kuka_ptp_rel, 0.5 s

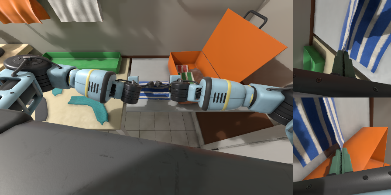R joints 104 26 -102 107 24 -75 -1, 583 -73 855, 75 4 -66, 65 13 75, 2. L joints 106 31 -105 117 24 -88 17, 540 133 856, 73 13 -67, -65 -12 -75, 2. Torso joints 408. Base. Head 9 57. Camera 182 11 1300, 53 9 -84, 16 -99 0

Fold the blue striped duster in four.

R: PTP_REL {A1 -0.40, A2 0.30, A3 -0.37, A4 0.88, A5 -1.40, A6 -0.38, A7 0.61}
R: GRIP(0.1)
L: PTP_REL {A1 -0.39, A2 -0.05, A3 -0.63, A4 0.77, A5 -1.63, A6 -0.69, A7 0.96}
L: GRIP(0.0)
